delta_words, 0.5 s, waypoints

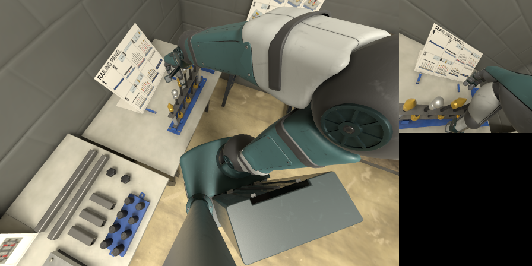R -93 472 426, 2 100 3, -59 -2 81, 83, tips 15 -2 124, 24 96 125, 7 96 125. Base. Camera 814, 0 93 36, 100 0 0

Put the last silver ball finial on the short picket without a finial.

R right 99 up 56 away 40 tipnear 12 cw 19 tipright 4 open 1t500500500i500501500m500500500 B500500500
